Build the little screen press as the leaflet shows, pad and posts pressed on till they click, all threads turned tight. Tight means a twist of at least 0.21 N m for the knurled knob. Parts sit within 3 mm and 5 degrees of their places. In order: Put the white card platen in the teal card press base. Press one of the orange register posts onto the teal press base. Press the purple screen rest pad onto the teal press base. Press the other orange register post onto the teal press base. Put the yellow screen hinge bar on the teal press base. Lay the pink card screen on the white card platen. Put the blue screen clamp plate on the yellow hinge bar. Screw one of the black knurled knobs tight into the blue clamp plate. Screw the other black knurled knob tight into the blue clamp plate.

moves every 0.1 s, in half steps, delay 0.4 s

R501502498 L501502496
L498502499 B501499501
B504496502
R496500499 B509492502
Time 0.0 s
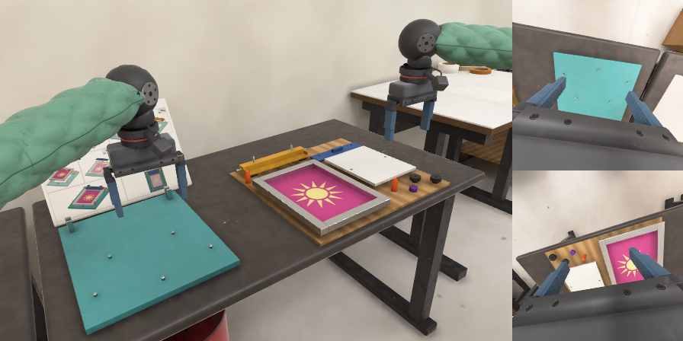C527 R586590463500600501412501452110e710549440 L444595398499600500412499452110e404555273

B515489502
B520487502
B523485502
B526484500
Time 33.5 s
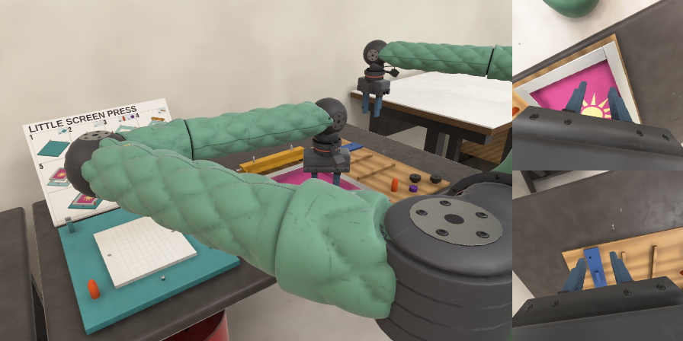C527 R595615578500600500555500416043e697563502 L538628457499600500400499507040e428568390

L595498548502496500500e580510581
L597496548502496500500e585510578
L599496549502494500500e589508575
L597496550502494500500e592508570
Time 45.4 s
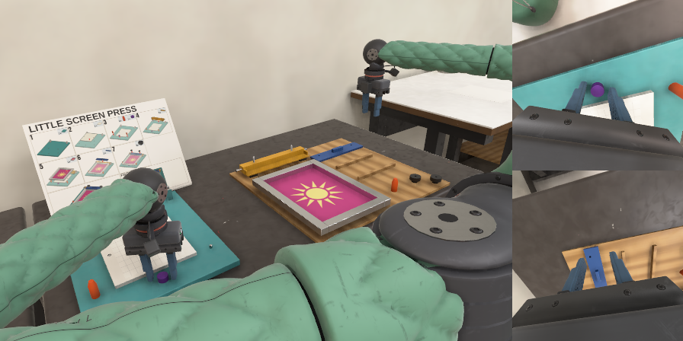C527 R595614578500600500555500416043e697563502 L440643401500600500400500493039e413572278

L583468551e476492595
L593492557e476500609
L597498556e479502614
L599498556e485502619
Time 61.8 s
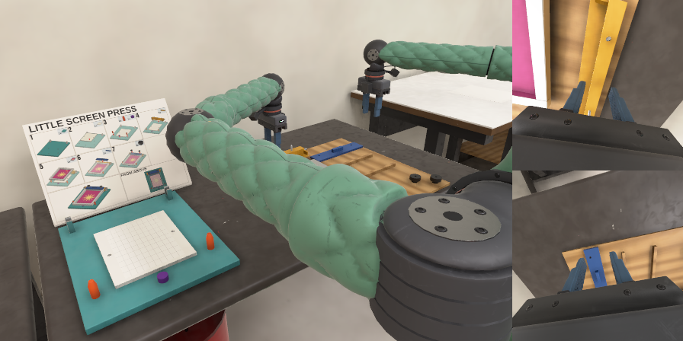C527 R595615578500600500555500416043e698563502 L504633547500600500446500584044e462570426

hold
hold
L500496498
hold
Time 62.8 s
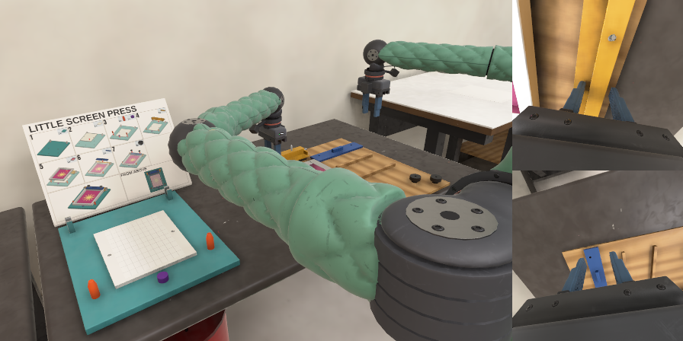C527 R595615578500600500555500416043e698563502 L503643547500600500446500584044e463576426

hold
L500498498500500500460
L500498498500500500460
L499496496500500500460
L499496496
L499492496
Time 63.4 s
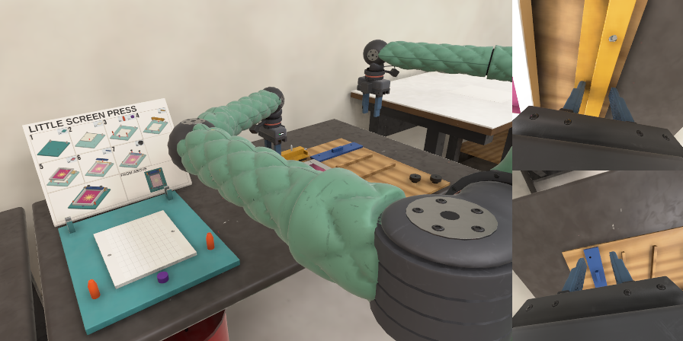C527 R595615578500600500555500416043e698563502 L503643546500600500446500584044e462576426

L499470496
L497444497
L487418489
L471408476e487464491
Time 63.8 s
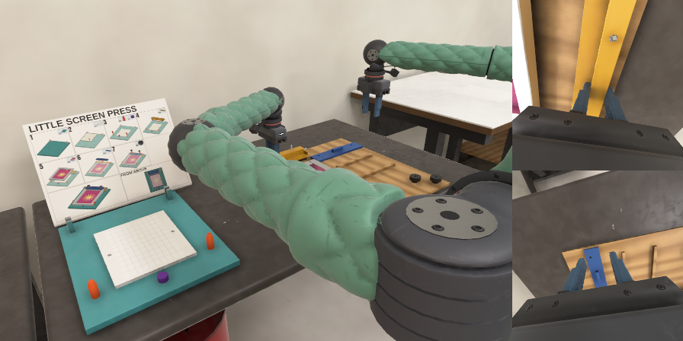C527 R595615578500600500555500416043e698563502 L503643546500600500446500584026e462576426

L446428458e468470473
L426458444e455490460
L414484437e449506451
L412492436e447510445
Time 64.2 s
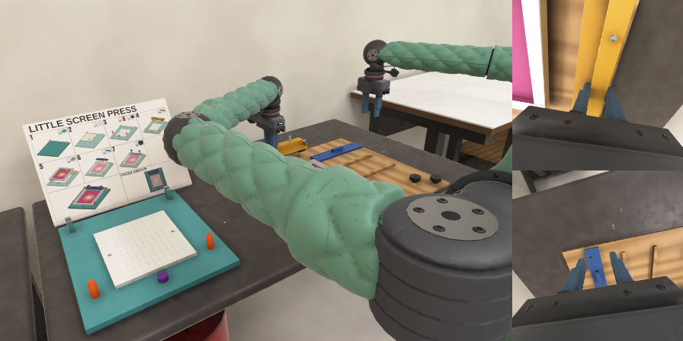C527 R595615578500600500555500416043e698563502 L501631545500600500446500584026e461572425

L414494435e451508446
L413494433500498500500e453510444
L413496433e455514445
Re479502507 L414494437e462508448
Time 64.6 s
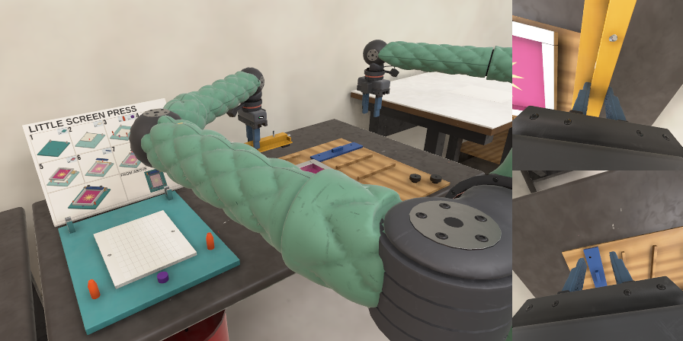C527 R595615578500600500555500416043e698563502 L485624534500600500446500584026e448566414

L414492435e464500447
L415498433e466508447
L414490437e468508446
Re479512507 L416494435e473510449
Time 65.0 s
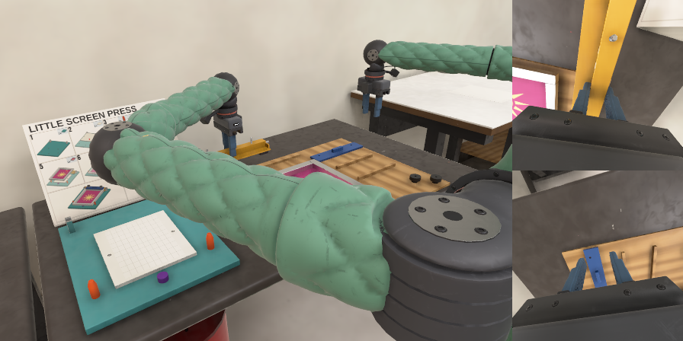C527 R595614578500600500555500416043e698562502 L466624521500600500446500584026e435567399

L413496433e472510447
Re479516507 L411496434e474510447
L415488439e480498453
L414496435e482508451
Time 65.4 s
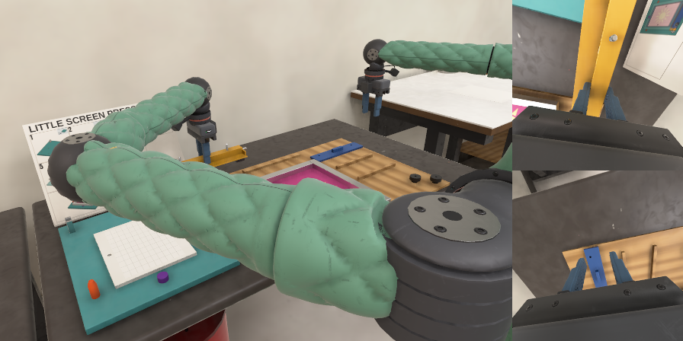C527 R595614578500600500555500416043e698561502 L447624508500600500446500584026e425566384

L414490435500498500500e482508455
L416496435e485510458
L414496435e487506456
L416496437e489510457
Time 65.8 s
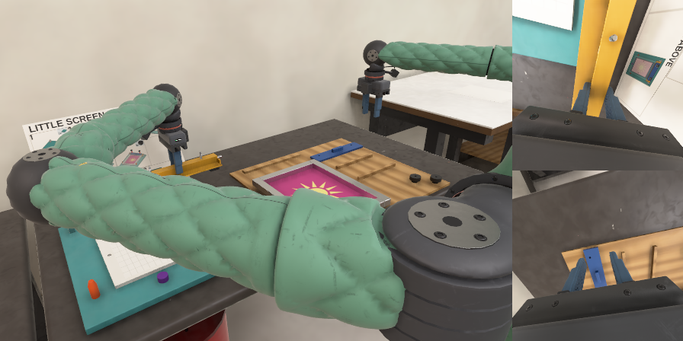C527 R595615578500600500555500416043e698563502 L428624494500600500446500584026e418567369

L417494438e491506465
L424500443e493508473
L444514458e498510484
L471526476
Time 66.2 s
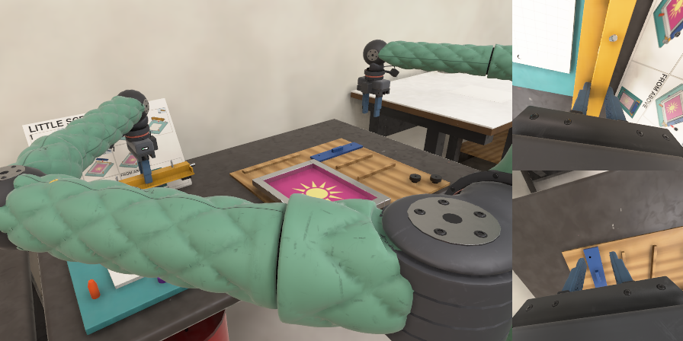C527 R595615578500600500555500416043e698562502 L409624481500600500445500584026e413567355

L491520490
hold
L504494499
hold
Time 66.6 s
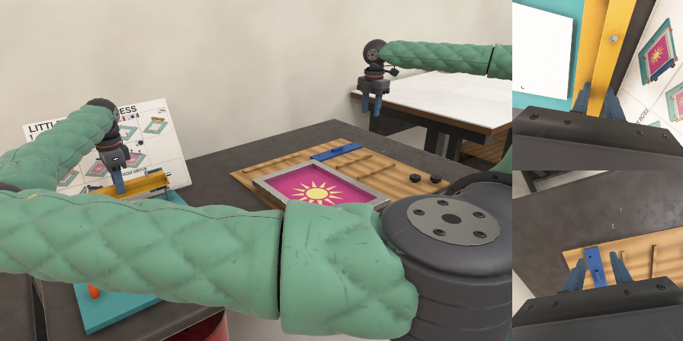C527 R595614578500600500555500416043e698562502 L394627471500600500445500584026e410568345

hold
hold
L502494501
L504494501
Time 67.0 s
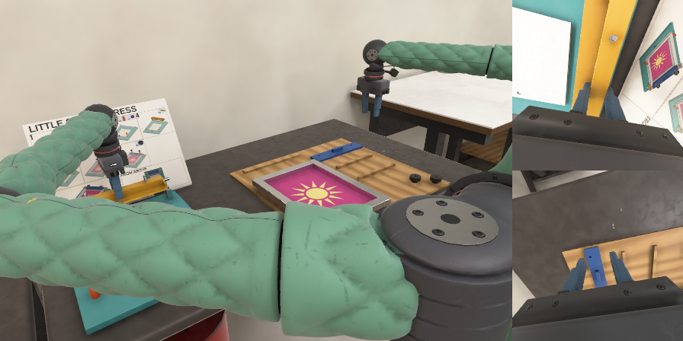C527 R595615578500600500555500416043e698562502 L393630470500600500445500584026e410569344

hold
hold
hold
hold
hold
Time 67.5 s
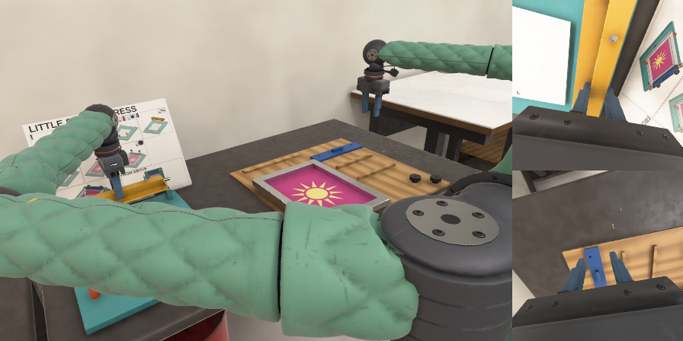C527 R595615578500600500555500416043e698562502 L394630471500600500445500584026e410569344

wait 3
L502504500
L502516500500498500500
L502522500
L501518498
L501518498
L501520498
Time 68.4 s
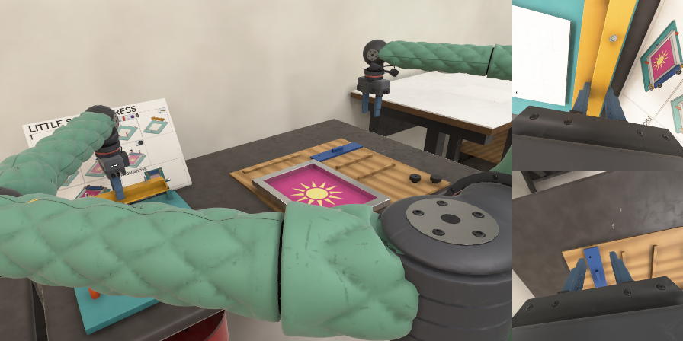C527 R595614578500600500555500416043e698562502 L394631471500600500445500583026e410569344

L501520498
L501516498
L501506498
hold
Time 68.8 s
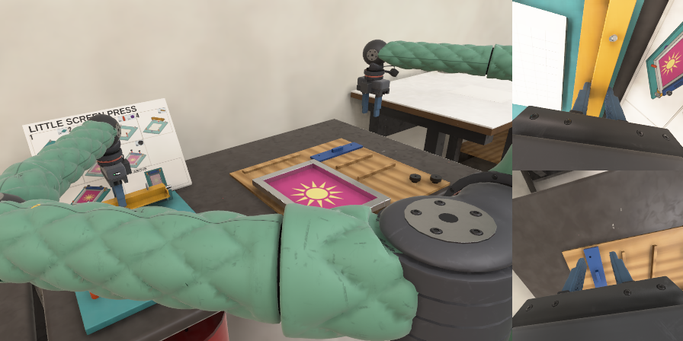C527 R595615578500600500555500416043e698562502 L394637471500600500444500583026e410572344

hold
R494500483500510500500 L502498500500500500518
R485502467500520500500 L502494500
R480504452500528500500 L501474498
R475504442500532500500 L503450497500496500500e502482518
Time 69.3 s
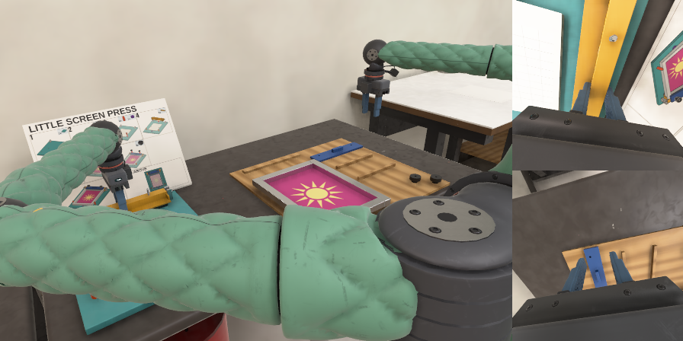C527 R595614578500600500555500416043e698562502 L394641471500600500445500583026e410574344

R474504438500536500500 L516434498500482500500
R474506436500536500500 L535430501500470502500
R474508436500536500500 L562454501500464500500
R472508437498536500500 L585474503500462500500
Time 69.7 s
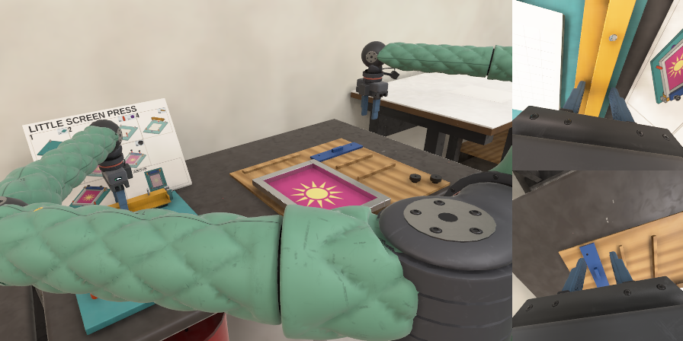C527 R592616572500600500543500410043e699563502 L394639471500600500445500583044e410573344

R472506437498536500500e481510507 L599492502498462500500e503498520
R472506437500536500500e481504507 L604496503500464500500e504500524
R471504435500538500500 L608496502500462498500e504504526
R474504436500536500500 L607496500500462498500e505506530
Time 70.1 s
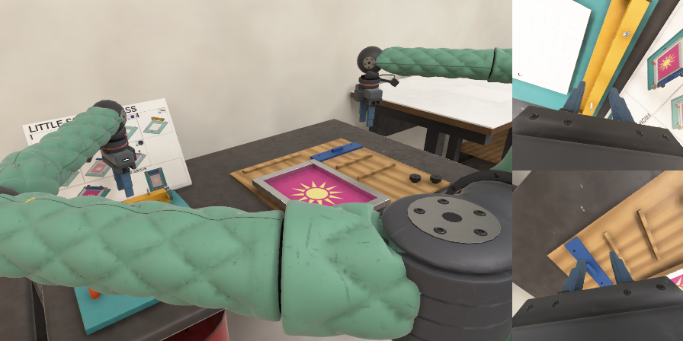C527 R585617559500600501518501402043e699564501 L401626471500600500430500571044e410568343

R474508438500536500500 L605498500500464500500e506504533
R472508437498536500500e481506507 L608498502500464500500e507504535
R472506437498536500500e475510508 L608496502500462498500e506506540
R474506438500536500500 L606496502500462498500e509508543
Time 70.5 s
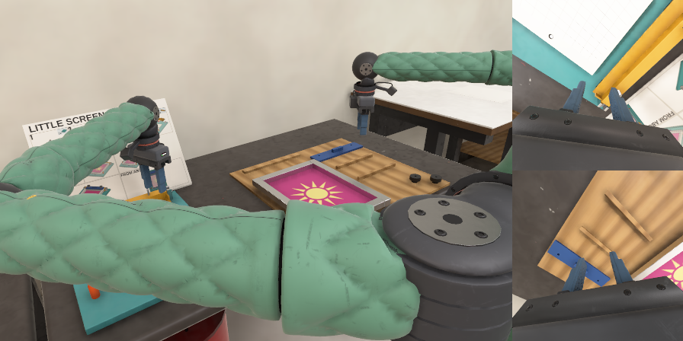C527 R579619545501600501490501401043e698564502 L423626471499600500412500548044e410568344

R472504437500536500500 L606496502502464500500e511502545
R473506435500536500500 L605498500502464500500e512504547
R474506436500536500500 L605498500500462498500e516506556
R472506439500536500500 L604496503500462498500e516506556
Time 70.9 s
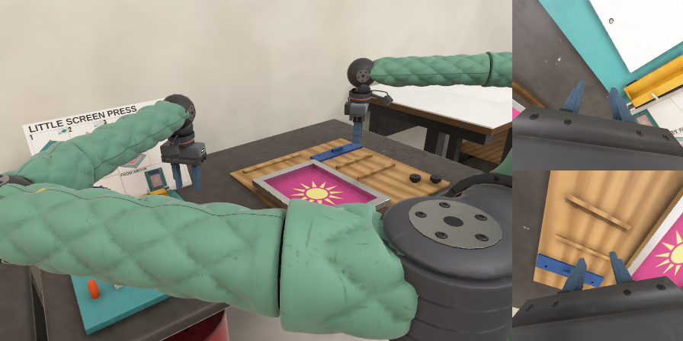C527 R572621532501600500463500407043e696564503 L446626471499600500403500522044e411567349

R472506437498536500500 L606498502500464500500e519504561
R472506437498536500500 L605498500500464500500e522506564
R476514444500534500500 L607496500500462498500e525504566
R480522453500530502500 L603498501500462498500
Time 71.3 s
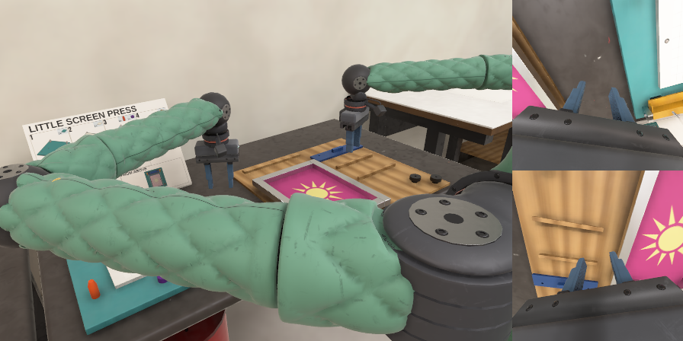C527 R566623519501600501439501420043e691565504 L469626471500600500400500494044e414567357

R488530468500518502500 L598504502500464500500
R493534481 L589512502500466500500
R498524492 L560526499500478500500
R499508496500500500500 L529536499
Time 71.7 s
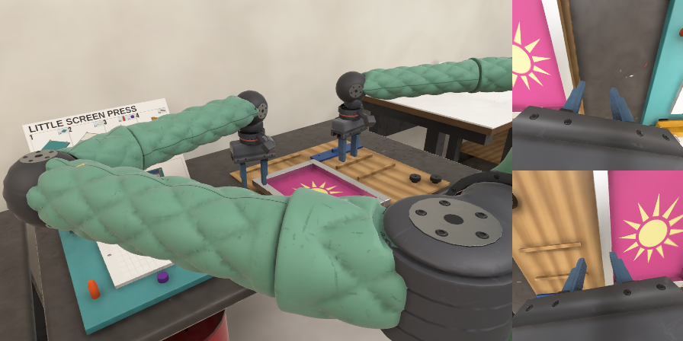C527 R560626506501600500420501439043e686566506 L492626471500600500406500467044e418567369

L508524498
L501506496
hold
hold
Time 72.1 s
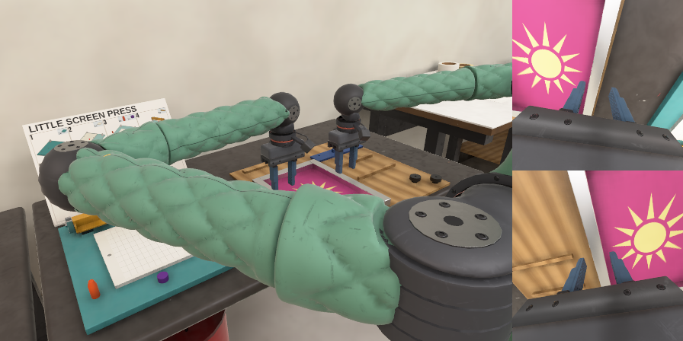C527 R558633502500600500416500446043e683569507 L510629472499600499416499446044e423569381

hold
hold
R500498500 L498498499
L497498497
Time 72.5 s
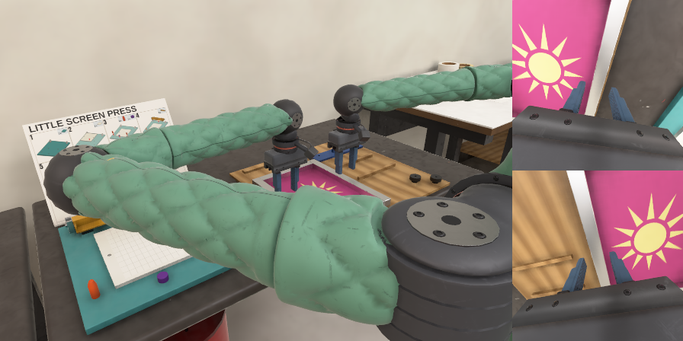C527 R558633502500600500416500446043e683569507 L511633471499600499416499446044e424571381

hold
hold
hold
R501520498 L500520498501500498500e503514503
R500542498 L500542498e503524503
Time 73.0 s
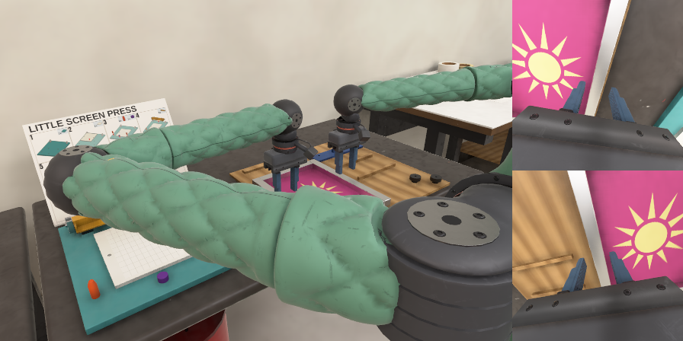C527 R558633502500600500416500446043e684569507 L511633471500600499416499446044e423571381

R500546498 L500546498
R500532498 L500534498
R501514498 L500516498
hold
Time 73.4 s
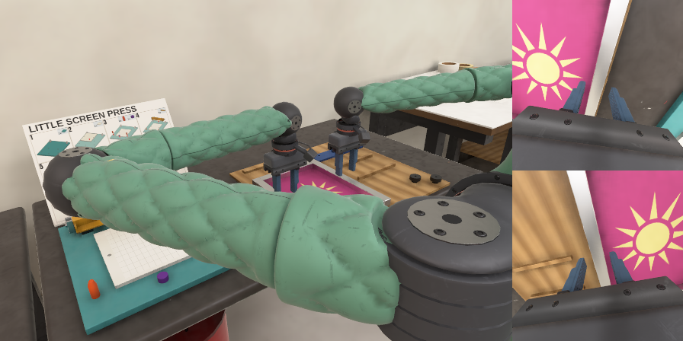C527 R558636502500600500416500446043e684570507 L511636471500600500416500446044e423571381

R500496498
hold
R500498498500500500460 L500498498500500500460
R500496498500500500460 L500498498500500500460
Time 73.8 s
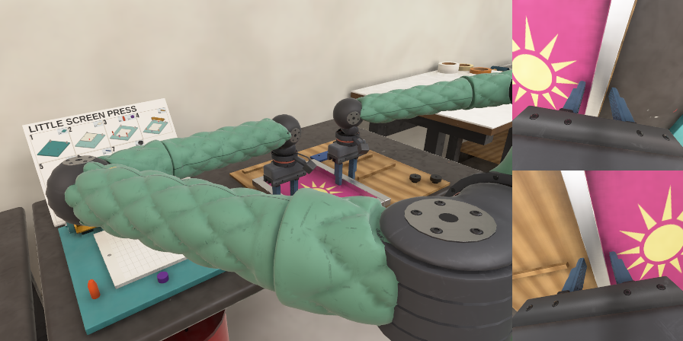C527 R558643502500600500416500446043e683574507 L511642471501600500416500446044e423575381

R500496498500500500460 L500498498502500500460
R500496498500500500460 L500496498502500500461
hold
hold
R501492498 L500492498
